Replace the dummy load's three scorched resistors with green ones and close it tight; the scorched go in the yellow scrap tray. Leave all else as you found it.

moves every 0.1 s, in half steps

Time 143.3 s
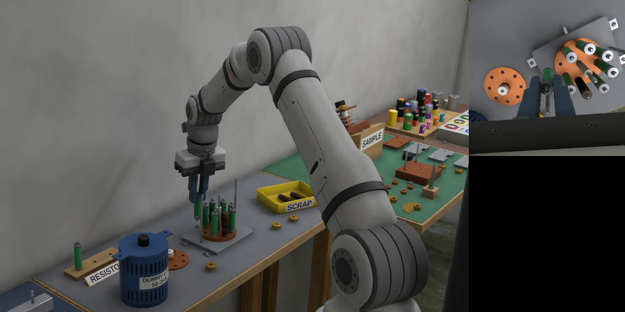C523 R482682609495599509586500550014e518574532

R528538516
R509536505502502500500
R500524498
hold
hold
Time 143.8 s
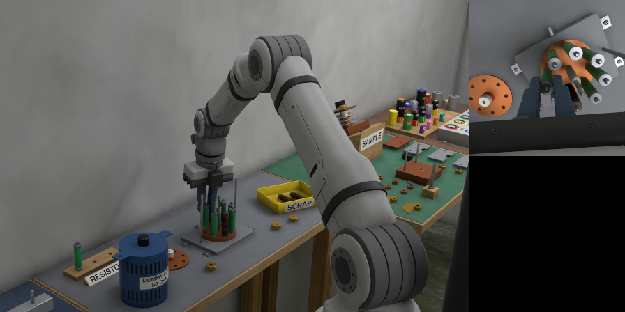C523 R486690611495599509588500548014e519577535

R500498500
hold
R500506500
R500512502
R500514502
R500514500
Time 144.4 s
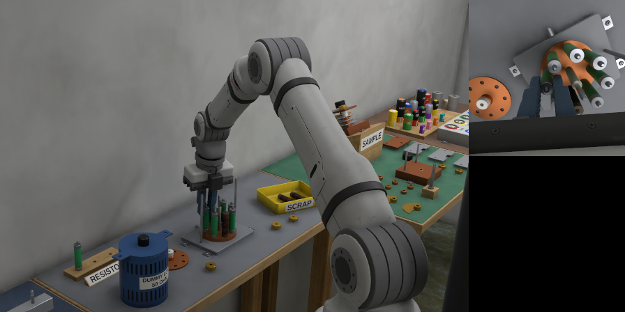C523 R486692611495599509588500548014e519579536

hold
R500504500
hold
hold
R500500500500500500510
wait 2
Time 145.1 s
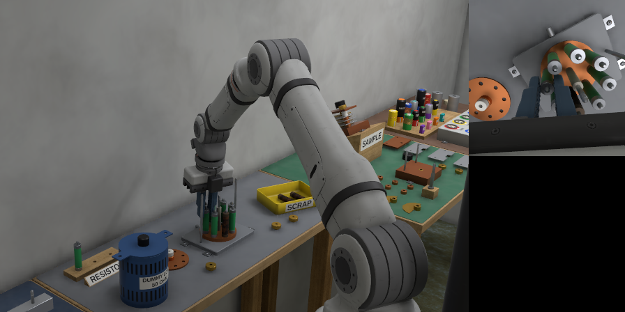C523 R486693611495599509588500548021e519579536

hold
hold
hold
R500486500
R502462500
R502432498500498500500
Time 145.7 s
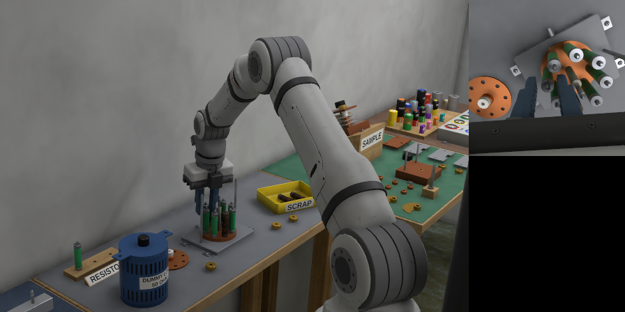C523 R486689611495599509588500548024e519577535

R502404498498496500500
R504400497498488500500
R508418497498476500500
R512448496498458498500
R516476496497438496500
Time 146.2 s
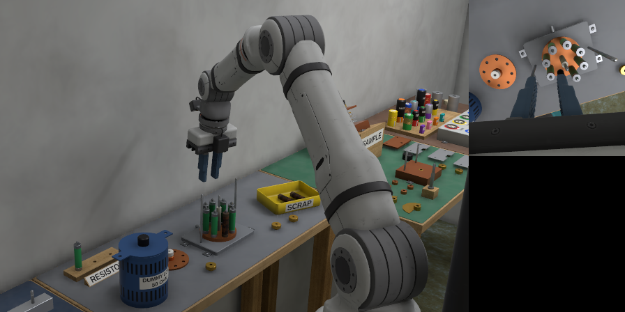C523 R487667610494600507577500564024e523567529

R521496493497420494500
R525500491497404494500
R527500490497396492500
R529500490499396492500
R525504493499406494500
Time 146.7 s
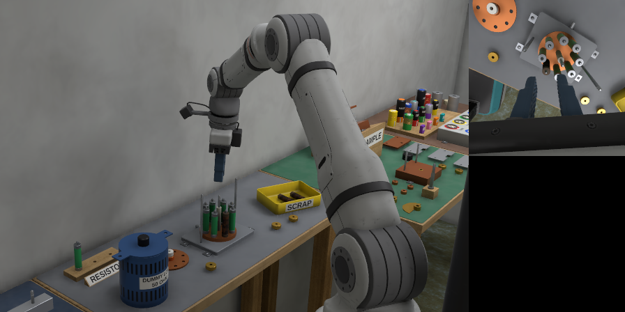C523 R493667609496600501509500600024e525567529

R522506495499424494500
R516528496501444496500
R510562497502464498500
R506586499500480498500
R502596502500490500500
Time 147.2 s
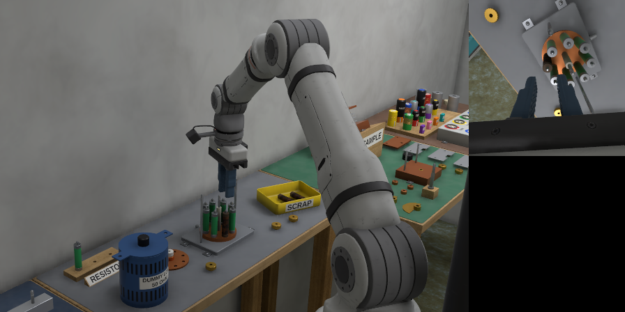C523 R498676607500600500455500589024e525571533

R500582500
R500558498
R500532500502500500483
hold
R500500500500500500500
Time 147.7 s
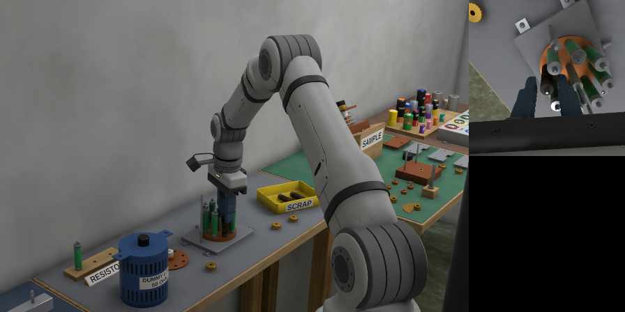C523 R498693607500600500452500588024e524577537

hold
R500500500
hold
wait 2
R500482500
R500458500
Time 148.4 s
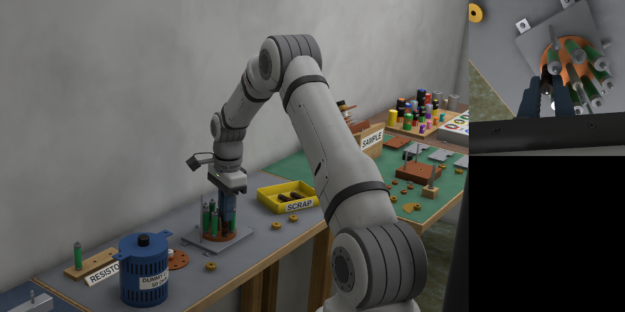C523 R498692607500600500452500588014e524577536

R500428498
R500408498
R500392500
R502382502498502500500
R507380505498506502500
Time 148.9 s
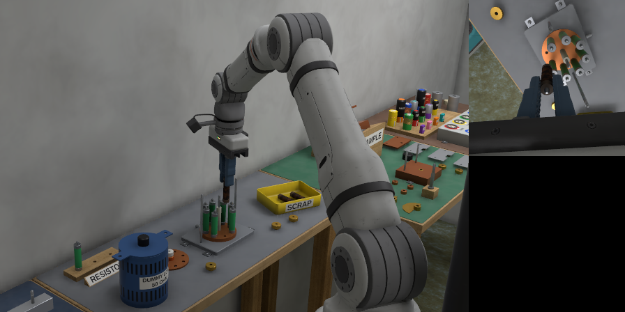C523 R498666607500600500452500588014e527565529

R510386511497510506500
R517408522493518511500
R525440537492526517500
R535488554491538525500
R545526567492548533500
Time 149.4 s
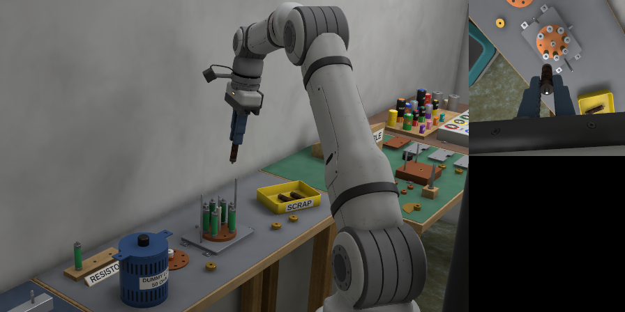C523 R503646615486599496472500596014e534565530

R551548578495554539500
R554552584497558541500
R556552589504560542500
R559550593508562541500
R561550595513562541500
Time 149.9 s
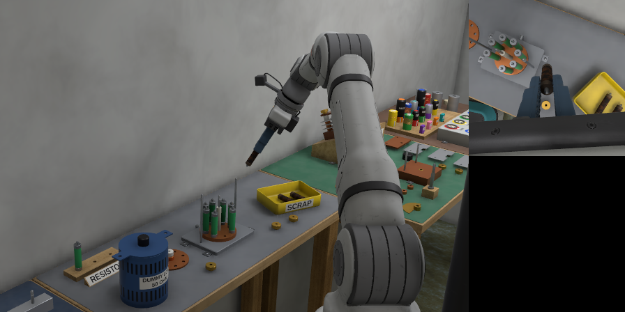C523 R518660638451586513526500596014e550578542

R561552595517562540500
R561556593521560536500
R558562587524554531500
R544580561519540520500
R527594535511526511500
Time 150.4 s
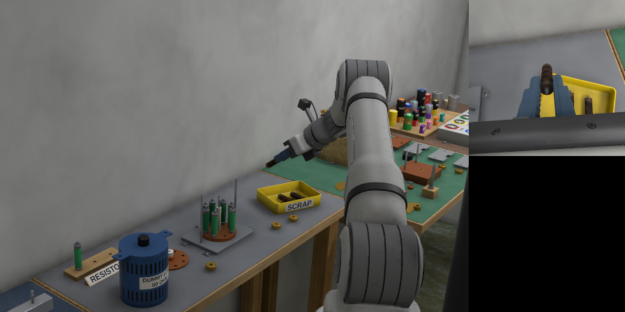C523 R534676661444564553569500572014e560592549

R512582515
R503558504
R500528500
R498510498500500500500
hold
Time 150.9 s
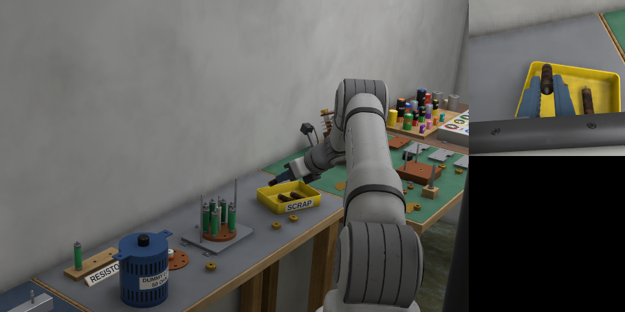C523 R535690663446562557573500568014e561600552

hold
R500522500
R500542500
R500548500
R500538500500500500512
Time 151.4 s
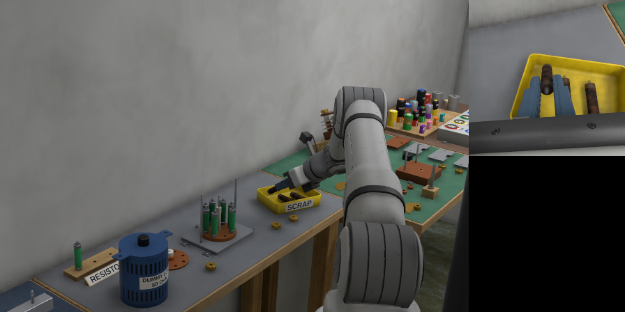C523 R535696663446562557573500568014e561605554

R500522500
hold
hold
hold
hold
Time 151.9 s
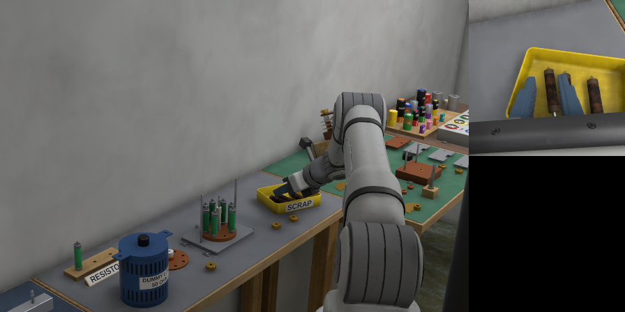C523 R535700663446562557573500568026e561608554

hold
R500476498
R497448496500500498500
R490416489497500496500
R477402479493498493500
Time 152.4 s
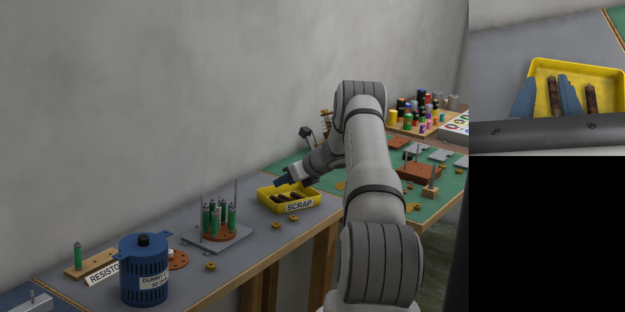C523 R534689662447563557573500568026e560599552

R455406462489498489500
R432426444486498488500
R414454431486496488500
R405480424486496488500
R403496422486496488500
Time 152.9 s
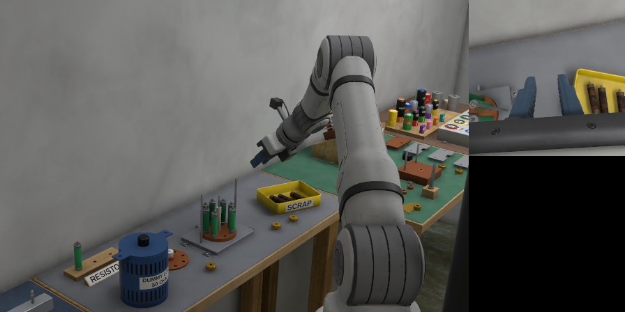C523 R515672647453574548571500570026e548576541

R401502420486496488500
R401504420488498487500
R403504420488498487500
R403502420486496488500
R403502422486496488500
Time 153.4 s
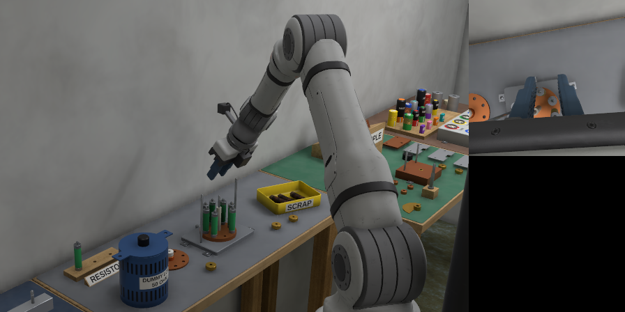C523 R488673625461584537569500572026e531567531

R403502422488498487500
R403504420488498487500
R403502420486496488500
R405502422486496488500
R405502422488498485500
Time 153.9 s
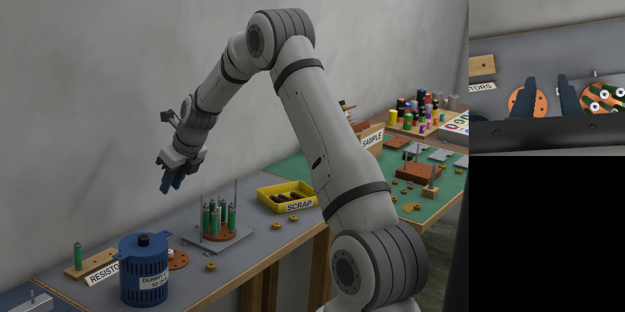C523 R461674604471592526567500574026e516564522

R403502422488498485500
R403502422488498487500
R403502422488498487500
R403504420488498487500
R405506422488498487500
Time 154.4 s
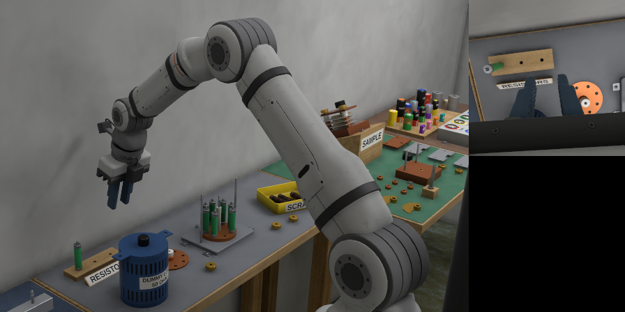C523 R437674584482597517566499575026e499568514

R409518425488496487500
R419530434489496489500
R446542455491498491500
R475544479
R493526493
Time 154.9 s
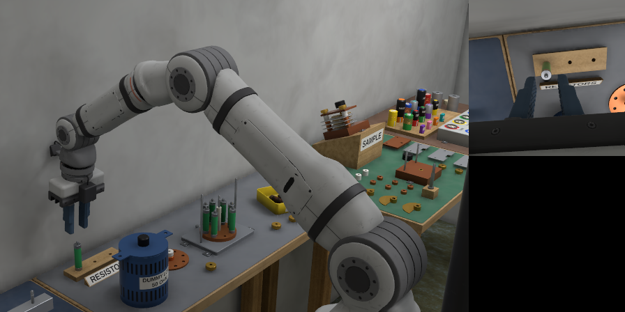C523 R417682568492599507564499577026e485580512

R500508498
hold
hold
hold
R500498500
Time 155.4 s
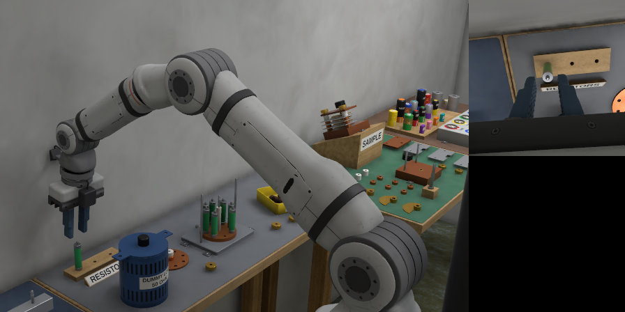C523 R417684567492599507564500577026e485580512

R500512500
R502534500
R502548500
R502546500
R500532500
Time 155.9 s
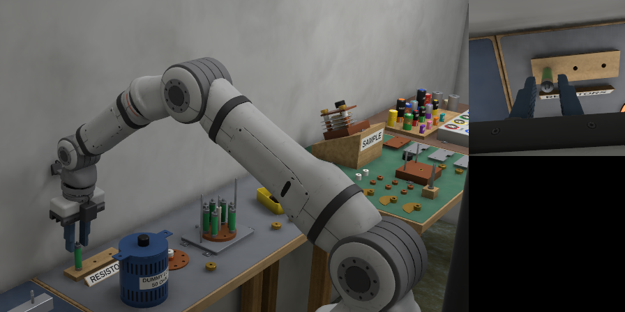C523 R417694567492599507564500577026e483585513

hold
hold
R500498500500500500482
hold
hold
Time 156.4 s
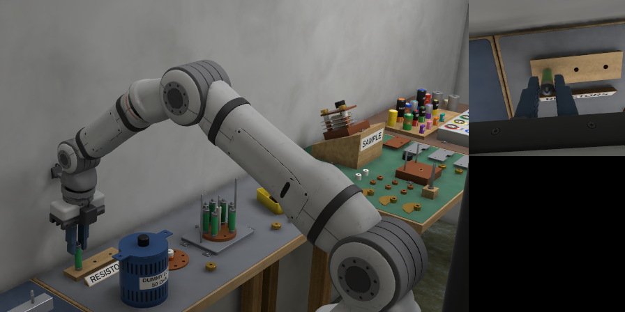C523 R417695568492599507564500577015e483586514

hold
hold
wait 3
R502482498
R502462500500498500500
R502438500500494500500
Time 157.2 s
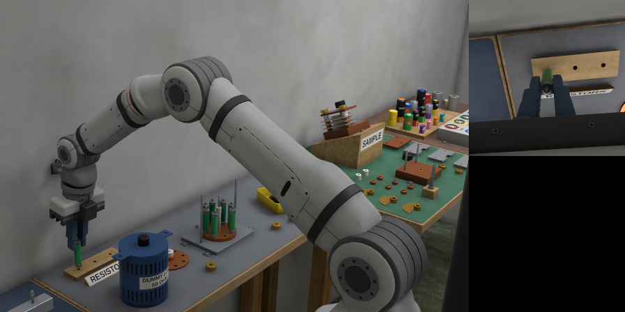C523 R417691567492599507563500577014e484583513

R511428505500488498500
R539430519500480498500
R569440533498474500500
R589448545498470500500
R597454550500466500500
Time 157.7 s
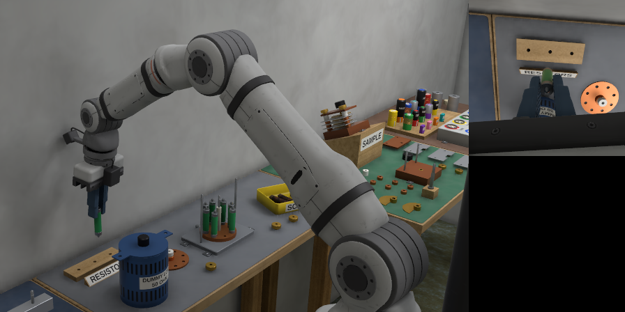C523 R430674574491599505547500588014e495571514

R599456549500464500500
R601456549500464500500
R601456549500466498500
R601454549500466498500
R599454549502464500500
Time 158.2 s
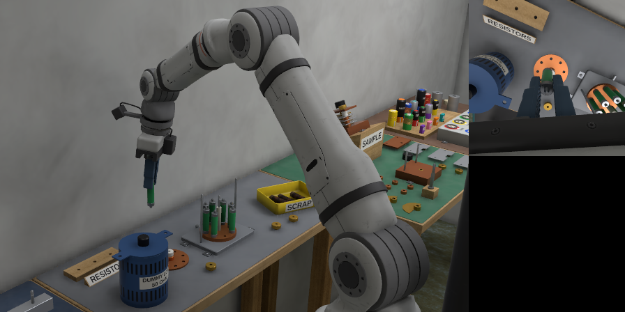C523 R458662587490599501515501599014e511562517

R599456549502464500500
R601456549500466498500
R600454551500466498500
R595456548500466500500
R588464543500468500500
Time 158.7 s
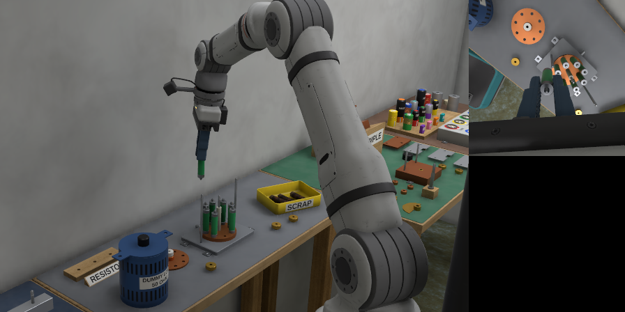C523 R485649601489599498482500598014e525559521

R571486535500474498500
R552516525500478498500
R528558514500480500500
R515592508502484500500
R504612503502486500500
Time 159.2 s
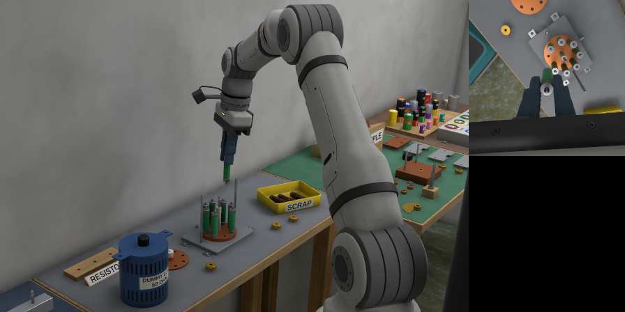C523 R497659607490599496462500593014e530563528

R500618500500486500500
R500612500500488500500
R500598500500490500500
R500572500500492500500
R500548500
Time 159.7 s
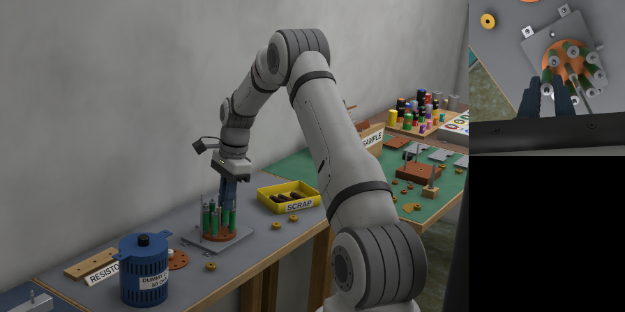C523 R498685607491599494453501588014e527575536

R500522500
hold
R500498500
hold
R500500500
R500506500
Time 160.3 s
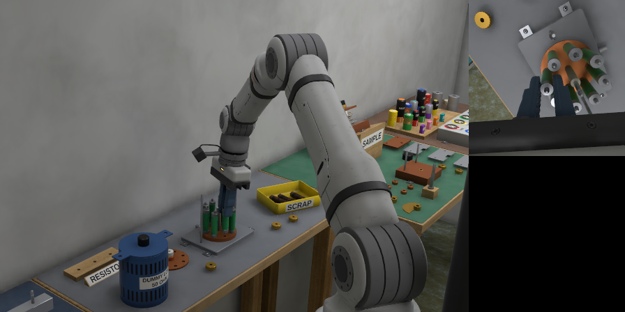C523 R497690607491599495452500588014e526577537

R500512502
R498514502
R500514500
hold
R500504500
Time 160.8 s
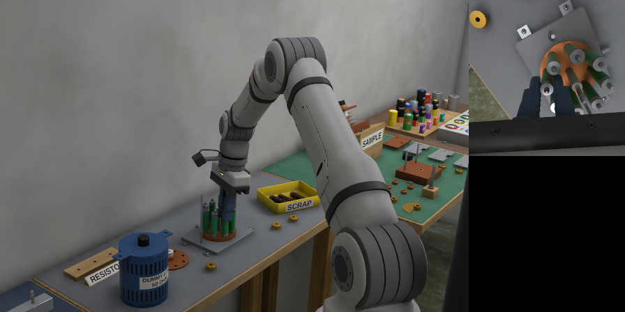C523 R497693607491599494452501588014e526579539

hold
hold
R500500500502500500510
hold
hold
hold
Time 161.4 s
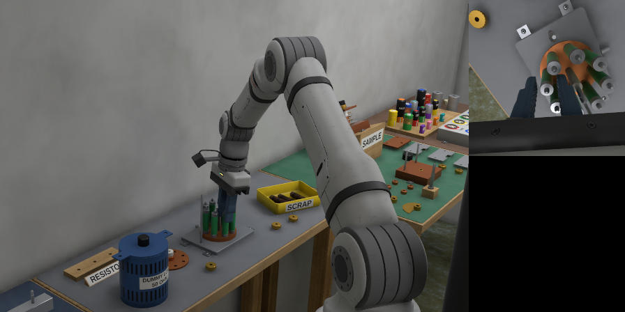C523 R497693607491599495452500588024e526579538

hold
hold
R500488500
R500468500
R498440498500506500500
R496414497500516500500
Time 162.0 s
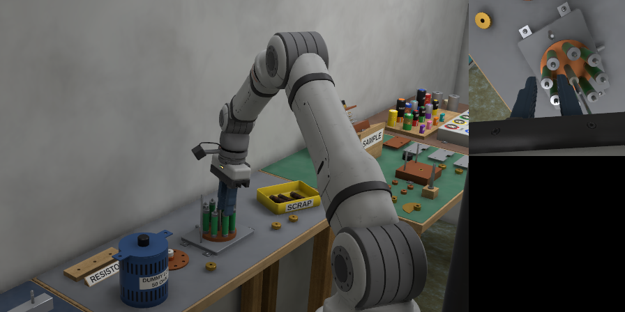C523 R497686607491600496454500589024e527575536

R487404490500528498509
R471406478501542496500
R449430462501556494500
R429466449499566494500
R418502442499570494500
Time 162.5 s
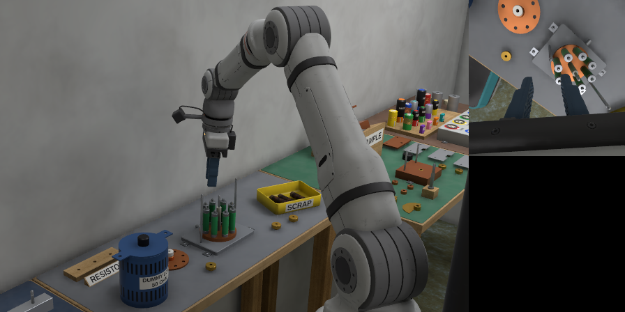C523 R486666599494600500495500600033e523563524

R413528441499570494500
R422550444499566494500
R438574456497560496500
R458592469498550498500
R475598481498538498500
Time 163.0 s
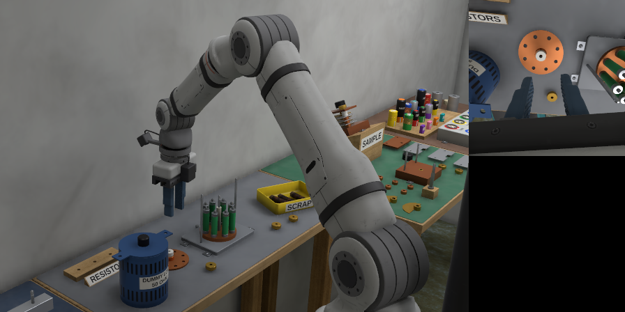C523 R468682586499600501551500586033e510568523

R487586490498526498500
R496566497500516500500
R500540500
R502514500500502500500
hold
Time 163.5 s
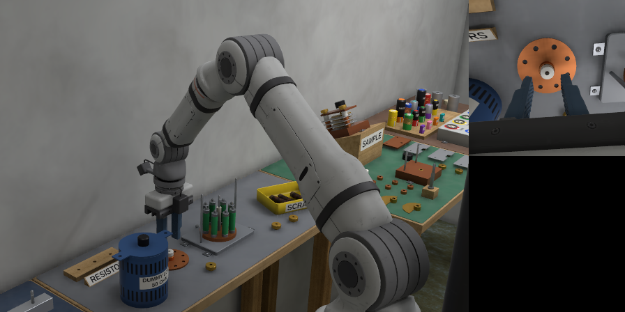C523 R466697585500600500562500578033e505576527

hold
hold
R500514498
R498530498
R498538500
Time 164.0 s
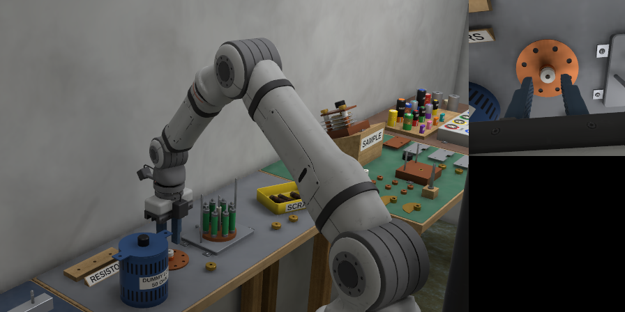C523 R466700585500600500562500578033e505578528

R500540500
R500534500
R500524500
R500512500
hold
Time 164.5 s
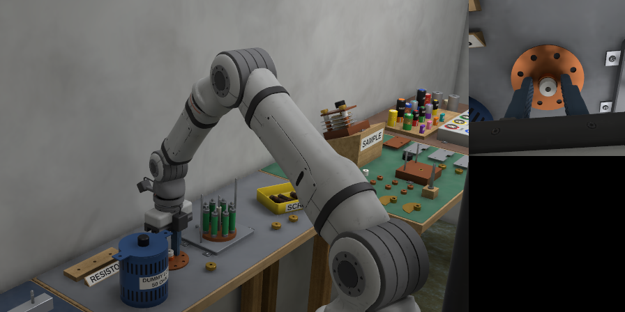C523 R466708585500600500562500578033e503583530

hold
R500500500500500500476
hold
hold
hold
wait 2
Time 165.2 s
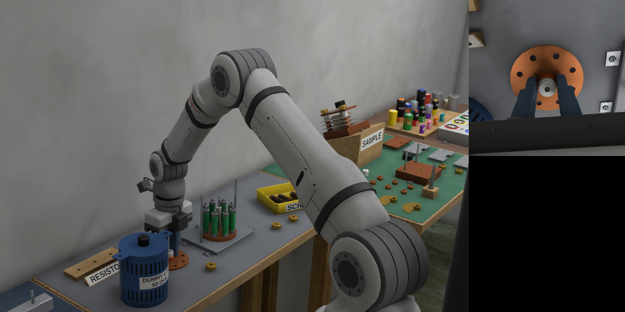C523 R466708585500600500562500578023e503583530

R500480500
R500458500
R500430500
R502412500
R504398503
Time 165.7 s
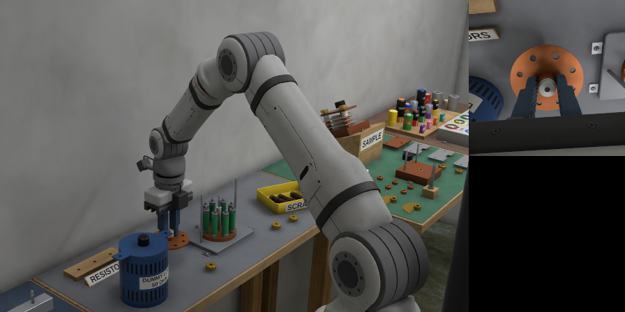C523 R466692585500600500562500578023e506575526

R509394507
R516394516
R526400527
R542416543
R554432557
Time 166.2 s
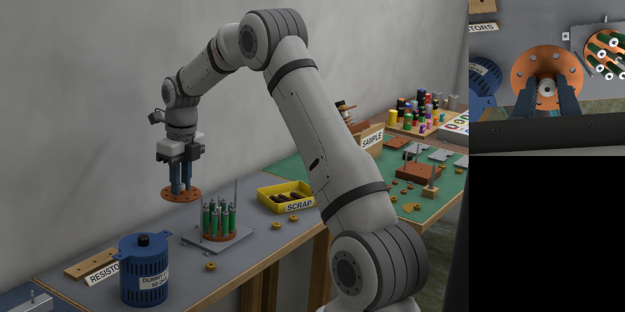C523 R473666593500600500562500578023e514564521

R562444568
R566452570
R566464568
R561478565
R547514552
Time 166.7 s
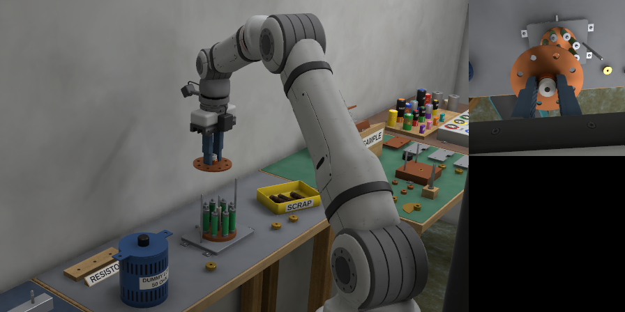C523 R490657611500600500562500578023e523567528

R531548538
R517574520
R507580507
R502566502
R500546500
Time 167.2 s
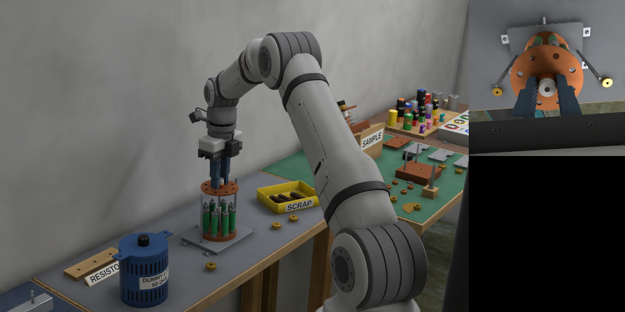C523 R494676615500600500562500578023e523576536

R500522498
R500504498
hold
hold
R500508500
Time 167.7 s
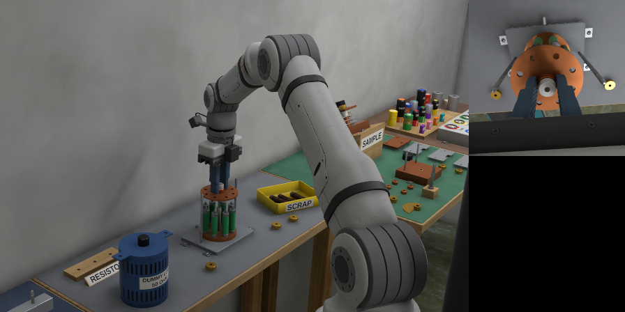C523 R494678615500600500562500578023e523577536

R502518502
R502522502
R500522500
R500522498
R500520500
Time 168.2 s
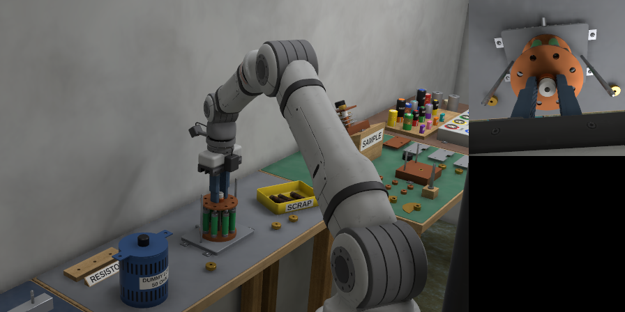C523 R494685615500600500562500578023e522580538

R500516500
R502512500
R500506500
R500502500
hold
hold
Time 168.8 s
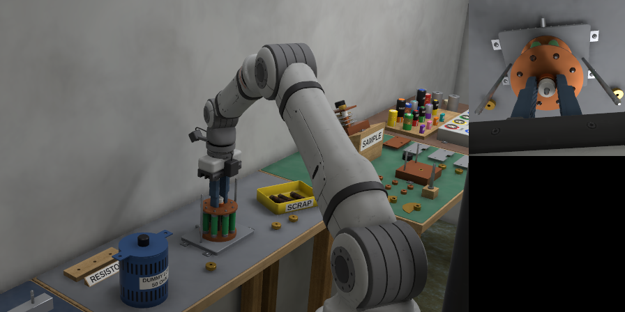C523 R494687615500600500562500578023e522582539

R500500500500500500511
hold
hold
hold
R502486498
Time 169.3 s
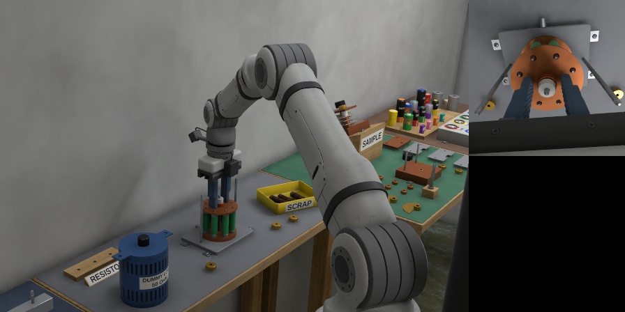C523 R494687615500600500562500578034e522582539

R502466498
R502438500
R502412500
R509404505
R524418511
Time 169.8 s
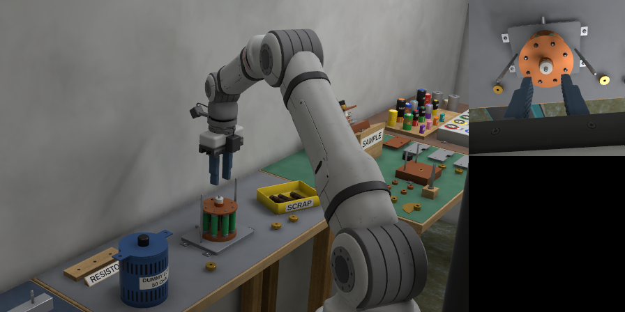C523 R495669615500600500562500578034e524574535

R543456520
R563502532
R578538540
R584556543
R587564545
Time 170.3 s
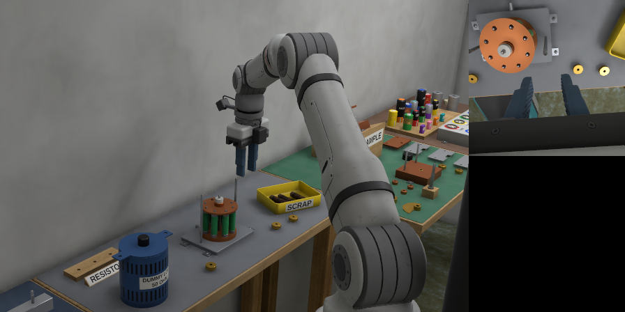C523 R512671624500600500562500578034e533578540

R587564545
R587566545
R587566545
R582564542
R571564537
